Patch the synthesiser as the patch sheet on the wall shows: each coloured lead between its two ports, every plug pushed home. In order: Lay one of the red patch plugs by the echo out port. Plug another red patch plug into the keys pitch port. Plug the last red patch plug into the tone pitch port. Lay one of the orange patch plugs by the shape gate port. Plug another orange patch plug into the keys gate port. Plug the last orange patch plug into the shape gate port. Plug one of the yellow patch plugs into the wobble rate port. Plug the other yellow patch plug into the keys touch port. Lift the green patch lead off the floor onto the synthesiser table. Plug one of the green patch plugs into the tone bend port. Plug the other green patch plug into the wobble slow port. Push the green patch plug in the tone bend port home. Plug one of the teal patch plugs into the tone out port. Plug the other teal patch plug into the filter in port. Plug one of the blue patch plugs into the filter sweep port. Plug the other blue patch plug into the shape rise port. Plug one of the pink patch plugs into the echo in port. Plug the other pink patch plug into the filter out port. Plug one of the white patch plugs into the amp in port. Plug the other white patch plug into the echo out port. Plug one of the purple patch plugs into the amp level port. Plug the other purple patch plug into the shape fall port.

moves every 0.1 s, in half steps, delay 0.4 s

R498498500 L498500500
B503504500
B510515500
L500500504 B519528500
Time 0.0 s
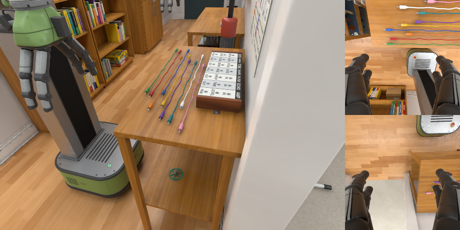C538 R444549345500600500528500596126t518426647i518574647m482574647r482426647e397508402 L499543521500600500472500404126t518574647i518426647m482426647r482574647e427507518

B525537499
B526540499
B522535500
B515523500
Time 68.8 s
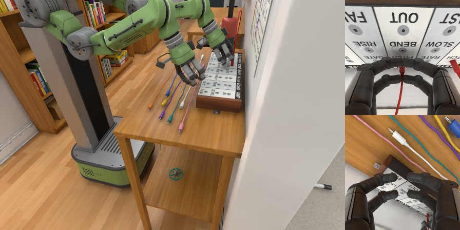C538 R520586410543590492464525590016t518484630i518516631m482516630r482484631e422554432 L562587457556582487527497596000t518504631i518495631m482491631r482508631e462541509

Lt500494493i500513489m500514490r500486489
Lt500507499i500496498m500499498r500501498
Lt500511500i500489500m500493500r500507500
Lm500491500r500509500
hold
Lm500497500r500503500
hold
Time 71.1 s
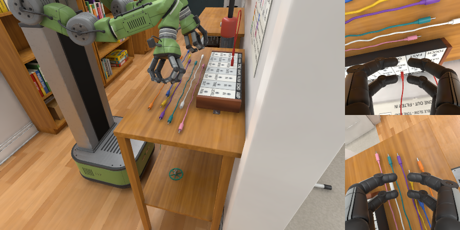C538 R492583403490582444416523550016t518484630i518516631m482516630r482484631e423543438 L531578472546588488549486586015t518516631i518484631m482484630r482516630e441543522

R476500499482490520500 L468504560543558525500
Re498498502 L470504560543558525500e510498495
L470504558543556525500
L472504553541554526500
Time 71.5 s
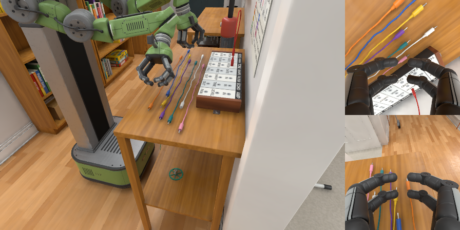C538 R482582401478561424405506532016t518484630i518516631m482516630r482484631e419541440 L524580486527596501582476551015t518516631i518484631m482484630r482516630e442540523

L475506547537550522500
R498498500 L478504539530542517500
L484502524521526512500e492498503
L493500511511510505500e498492500
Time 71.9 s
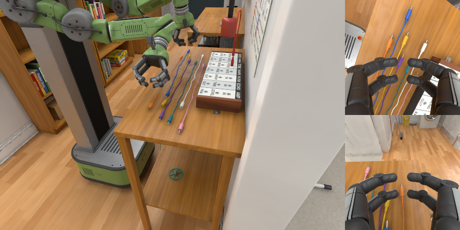C538 R479582401477553418404500527016t518484630i518516631m482516630r482484631e418540441 L517581500515596522599484505015t518516631i518484631m482484630r482516630e443539523

Le500496500
hold
L498500500500500500500
hold
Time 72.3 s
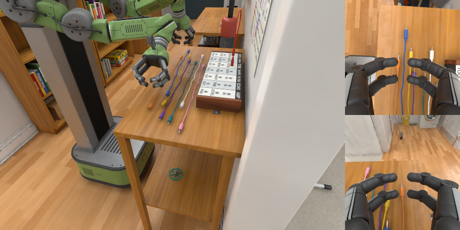C538 R479582401477553419404500527016t518484630i518516631m482516630r482484631e418540441 L513581508512591539596499473015t518516631i518484631m482484630r482516630e441540524

hold
R496500500 L498498500
hold
R498500498
hold
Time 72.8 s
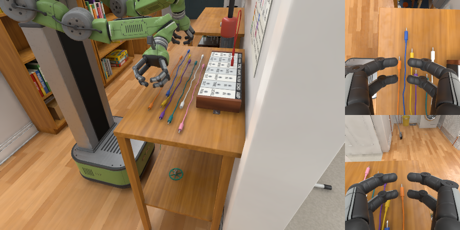C538 R479582401477553419404500527016t518484630i518516631m482516630r482484631e418540441 L513582509512591540596500472015t518516631i518484631m482484630r482516630e441540524

hold
R498518500500498500500
R496538498500494500500
R496548496500492500500
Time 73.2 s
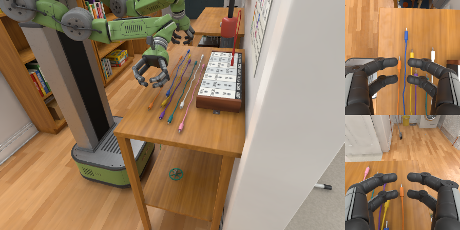C538 R479582401477553419404500527016t518484630i518516631m482516630r482484631e418540441 L512582509512591540596500472015t518516631i518484631m482484630r482516630e441540524

R496550498500494500500
R498544500500496498500
R498534500
R498524500
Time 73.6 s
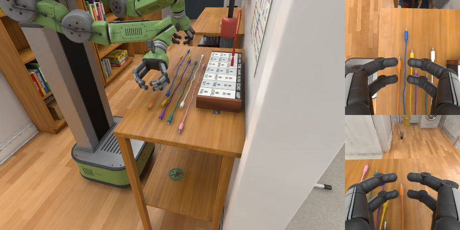C538 R479586400478553418403500526016t518484630i518516631m482516630r482484631e417542440 L512582509512591540596500472015t518516631i518484631m482484630r482516630e441540524

R498516500
R494510501
R490508501
R492508503
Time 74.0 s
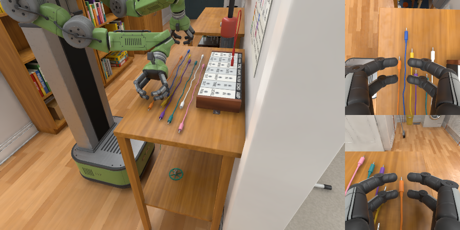C538 R479596400481553417403500523016t518484630i518516631m482516630r482484631e416547440 L512582509512591540596500472015t518516631i518484631m482484630r482516630e441540524

R496508502
hold
hold
hold
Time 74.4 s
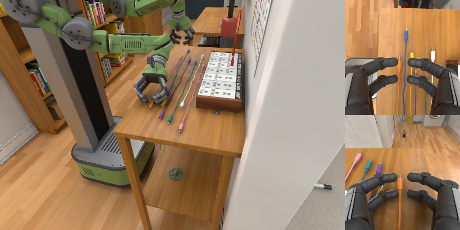C538 R478599400481553417403500523016t518484630i518516631m482516630r482484631e415548440 L513582509512591540596500472015t518516631i518484631m482484630r482516630e441540524

Rt500502500i500497500m500497500r500503500
Rt500505500i500495500m500495500r500505500
Ri500495500
Rt500504500i500495500m500495500r500505500
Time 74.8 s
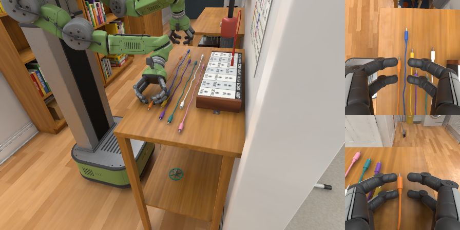C538 R478599400481553417403501523016t518484630i518516631m482516630r482484631e415548440 L512582509512591540596500472015t518516631i518484631m482484630r482516630e441540524

Rt500503500i500495500m500495500r500505500
Rt500503500i500495500m500495500r500505500
Rt500503500i500495500m500495500r500505500
Rt500504500i500495500m500501500r500500499
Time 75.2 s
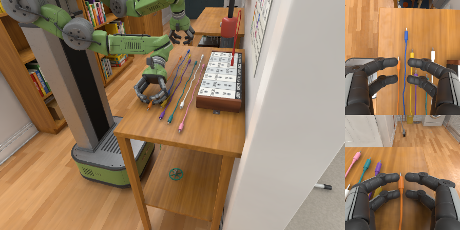C538 R478600400481553417403501523007t518488630i518512631m482512630r482487631e415548440 L513582509512591540596500472015t518516631i518484631m482484630r482516630e441540524

Rt500504500i500495500m500501500r500500499
Rt500504500i500494500
Rt500505499
Rt500506499
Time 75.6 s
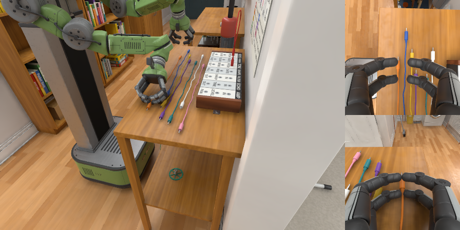C538 R478599400481553417403501523000t518492631i518506631m482509631r482490631e415548440 L512582509512591540596500472015t518516631i518484631m482484630r482516630e441540524

hold
Rt500504497i500492495m500497499r500503499
Rt500510492i500482488m500487493r500513493
Rt500516486i500473478m500478485r500522485
Rt500521482i500469471m500473478r500528478
R498494500i500469471
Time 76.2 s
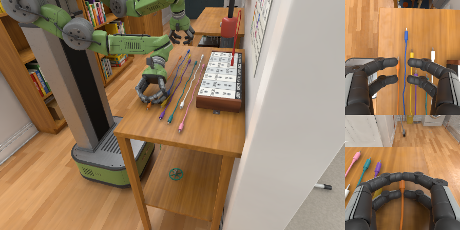C538 R478600400481553417403501523000t518494633i518506634m482509630r482490630e415548440 L512582509512591540596500472015t518516631i518484631m482484630r482516630e441540524

R498486500502500500500t500520483
R500480500508500499500
R500478502514500496500
R502480504520500496500
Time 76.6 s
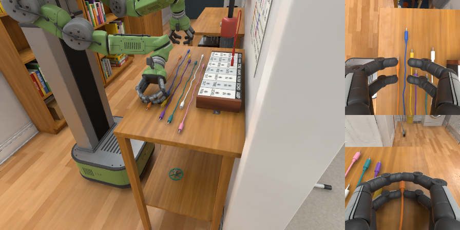C538 R478600400481553417403501523000t518495632i518504632m482508630r482490630e415548440 L512582509512591540596500472015t518516631i518484631m482484630r482516630e441540524

R504482504524500495500
R506484503527500493500
R504486504529500493500
R505484506527500493500
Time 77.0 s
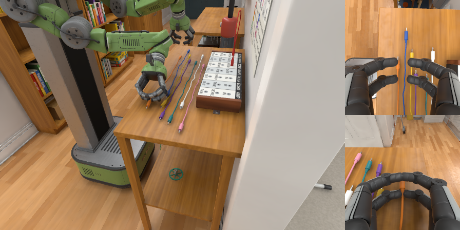C538 R478596401482558421403500522000t518495631i518504632m482509630r482491631e414547440 L513582509512591540596500472015t518516631i518484631m482484630r482516630e441539524

R505484506527500493500 L498498500502500500500
R505486506528500495500 L496500500512500497500
R505486506528502495500 L494502499523500493500
R505486506527502493500e504496496 L492504499535500490500e502494484
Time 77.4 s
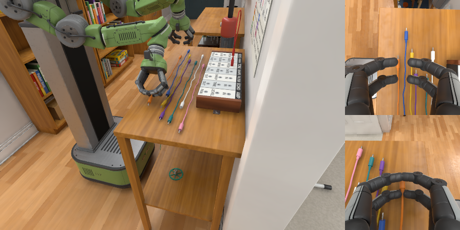C538 R479594402485573434402500522000t518495631i518504632m482509630r482491631e412545439 L513582509512591540596500472015t518516631i518484631m482484630r482516630e441539524

R507486505527500493500e500502496 L490504499543500487500e504492479
R504490504524500495500e504504496 L490504497545500487500e505496475
R502492504518500496500 L489504495545500487500
L492504497537500488500
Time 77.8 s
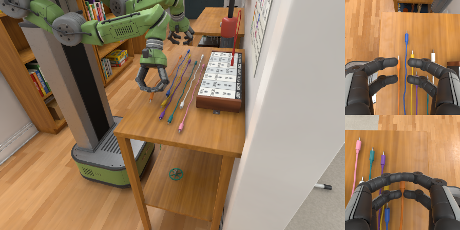C538 R481591403488586450403500523000t518495631i518504632m482509630r482491631e411543437 L512582509514587548596500472015t518516631i518484631m482484630r482516630e441540522

L492502499529502491500
L494502501516502496500
R498498500
L498500500500500500500
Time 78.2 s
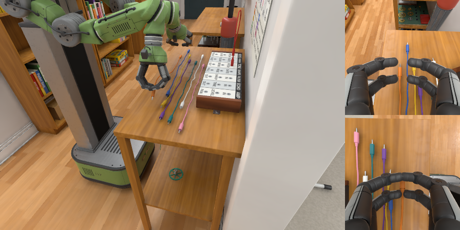C538 R482589405492594466403500523000t518495631i518504632m482509630r482491631e412543436 L510582509521565573596500473015t518516631i518484631m482484630r482516630e443539517

hold
hold
hold
hold
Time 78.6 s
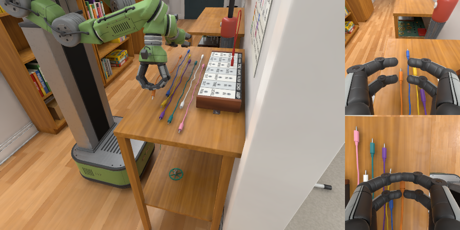C538 R482589405492594467403500522000t518495631i518504632m482509630r482491631e412543436 L510582509524553581596500472015t518516631i518484631m482484630r482516630e443539515

L495518507500498500500
L493538511500496500500e504502500
L493548513500496500500e504506498
L495552511500496498500e504512498
L495546507
L496534502
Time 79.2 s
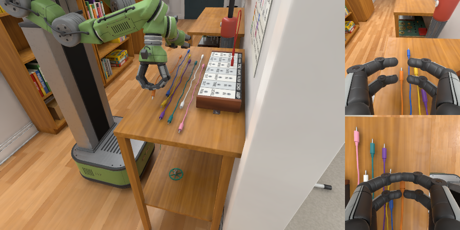C538 R482589405492594466403500523000t518495631i518504632m482509630r482491631e412543436 L509585509523553582596500473015t518516631i518484631m482484630r482516630e443540515

L498524500
L498516500
L492508501
L486504504
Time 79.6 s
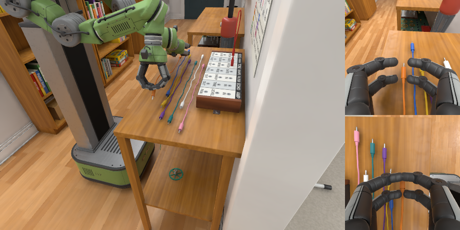C538 R482589405492594466403500523000t518495631i518504632m482509630r482491631e412543436 L508595511521553582597499475015t518516631i518484631m482484630r482516630e444542514

L485502506
L485502506
L490504503
L496506500
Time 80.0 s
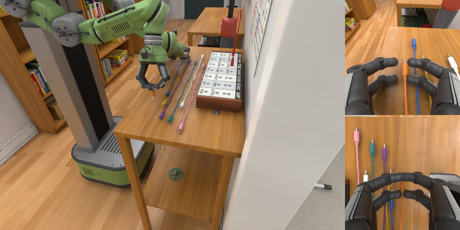C538 R482589405492594466403500523000t518495631i518504632m482509630r482491631e412543436 L508599511521553582597499475015t518516631i518484631m482484630r482516630e444543514

L498504500
hold
hold
hold
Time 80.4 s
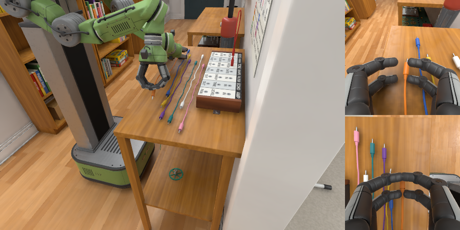C538 R482589405492594466403500523000t518495631i518504632m482509630r482491631e412543436 L505600512522553582597499475015t518516631i518484631m482484630r482516630e442543515

Lt500495500i500505500m500504500r500495500
hold
Li500505500m500505500
Lt500497500i500505500m500505500r500495500
Lt500497500i500505500r500495500
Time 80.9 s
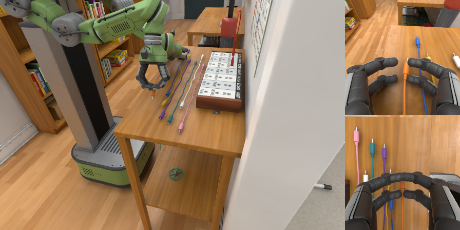C538 R482589405492594466403500523000t518495631i518504632m482509630r482491631e412543436 L505600512522553582597499475015t518516631i518484631m482484630r482516630e443543515

Lt500497500i500505500m500505500r500495500
Lt500496500i500505500m500505500r500498500
Lt500496500i500505500m500499500r500501500
Lt500496500i500506500m500499500
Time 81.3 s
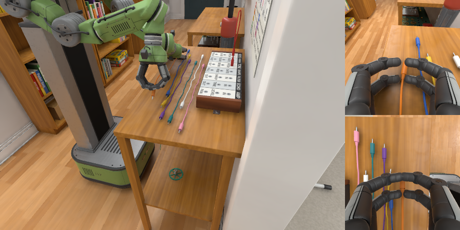C538 R482589405492594466403500523000t518495631i518504632m482509630r482491631e412543436 L505600512522553582597499475004t518510631i518491631m482489630r482511630e443543515

Lt500495499i500506499
Lt500494499
Lt500494498
Lt500496496i500507495m500503498r500496498
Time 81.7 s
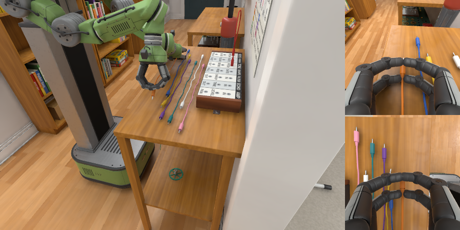C538 R482589405492594466403500523000t518495631i518504632m482509630r482491631e412543436 L505600512522553582597499475000t518507632i518494632m482491631r482510631e443543515

Lt500491492i500517488m500512493r500488493
Lt500484486i500526478m500522485r500478485
Lt500480483i500531472m500527479r500473479
R498498502502502500500 L498498502
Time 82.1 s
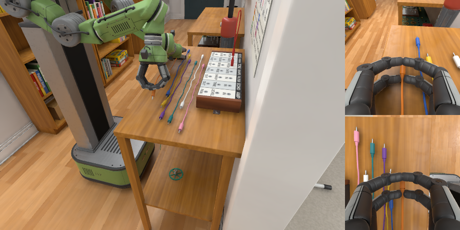C538 R482589405492594466403500523000t518495631i518504632m482509630r482491631e412543436 L505600512522553582597499475000t518506633i518494634m482490630r482510630e443543515

R500498504 L500490502i500530473r500473478
R502498504502504500500 L502482504496498500500m500527478
R505496506502508500500 L504478504490498503500
R505496506502508498500 L507478505484496504500
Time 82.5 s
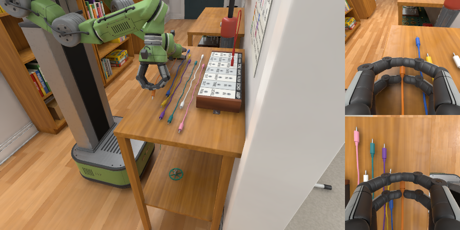C538 R482589405492594467403500523000t518495631i518504632m482509630r482491631e412543436 L505600512521553582597499475000t518505631i518496632m482491630r482509630e443543515

R507496507502508498500 L511480505478494502500
R505496508502510500500 L513482507474494503500
R507496507504510500500 L513484507472494503500
R507496507504508498500 L513484507472492505500
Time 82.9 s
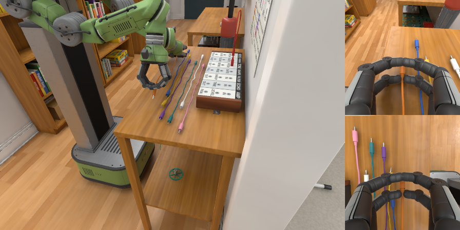C538 R483588406491594468404500527000t518495631i518504632m482509630r482491631e413543436 L506596512520558579597500476000t518505631i518496632m482491630r482509630e442542516

R505496508502508498500 L515484506472492505500
R507496507502510500500 L515484506474492503500
R507496505504510500500 L513484507474494503500
R505496506504508498500 L513486507472494505500
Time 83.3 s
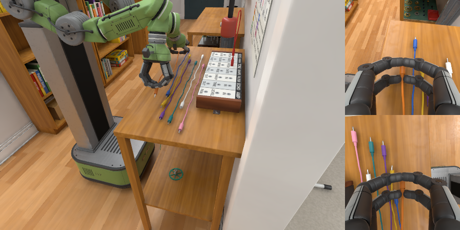C538 R485588407490595471406500533000t518495631i518504632m482509630r482491631e416542436 L509593513515572567598498481000t518505631i518496632m482491630r482509630e441540520

R505496508502508498500 L513484507472492503500
R507496507502510498500 L511486507472492503500
R507496507504510500500 L513486505472494503500
R507494509504512498500 L515484504474490503500
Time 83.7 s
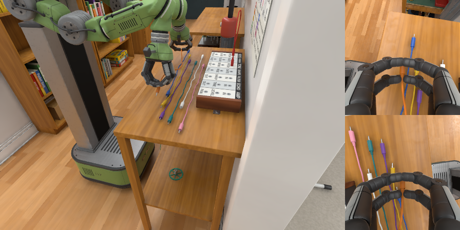C538 R486587408489596474408500540000t518495631i518504632m482509630r482491631e418541435 L512591514509585552599498487000t518505631i518496632m482491630r482509630e442538523

R509492511506516495500e506496499 L512484503476486501500e513500507
R512490515509520491500e510500497 L512484501476482499500
R516488518511526489500 L512484499477476496500
R519486522513528487500 L514484496479470496500
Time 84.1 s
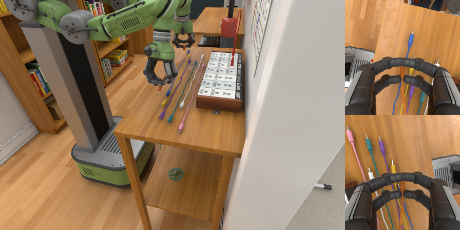C538 R488587410488597477411500546000t518495631i518504632m482509630r482491631e420541435 L515588514504594533600499493000t518505631i518496632m482491630r482509630e442536525

R519486524513530487500e506498497 L513486495481470496500
R519484526514532484500e504498498 L513486495481470494500
R519484526514532484500 L511486495481468494500
R519486524514530484500 L511486495479468494500
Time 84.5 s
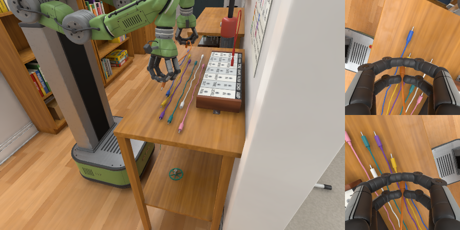C538 R491585414491598485421502561000t518495631i518504632m482509630r482491631e422541434 L518585514501599517600498509000t518505631i518496632m482491630r482509630e445535527

R519484524514530484500 L513484495479468494500
R521486526514530484500 L513486493481468494500
R523486526512530485500 L515486490483470494500
R525488523510526481500 L517486488485472492500
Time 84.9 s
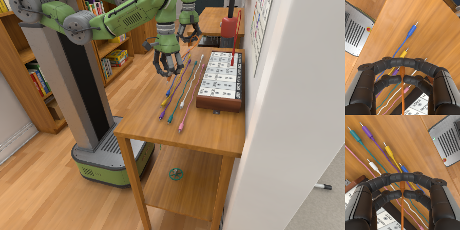C538 R496582420500600496437503578000t518495631i518504632m482509630r482491631e423541434 L521582512502600503595497532000t518505631i518496632m482491630r482509630e446532528

R528490521510522477500 L517490486487474489500
R530494519508520477500 L516494484489476489500
R532496519505520475500 L518494482489476489500
R532498519505518473500 L520494480491476487500
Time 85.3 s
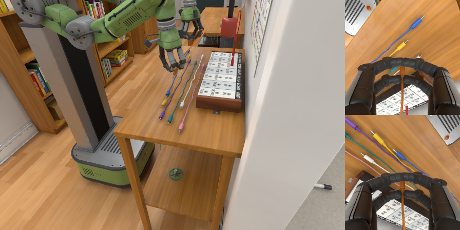C538 R502579425512599504457501590000t518495631i518504632m482509630r482491631e424545434 L525579510507599490584499554000t518505631i518496632m482491630r482509630e446531529

R534496516505518473500 L520496480491476487500
R534496516503518474500 L520496482491476487500
R534496516503516474500 L520494482491476487500
R534496518505516471500 L520494482491476487500
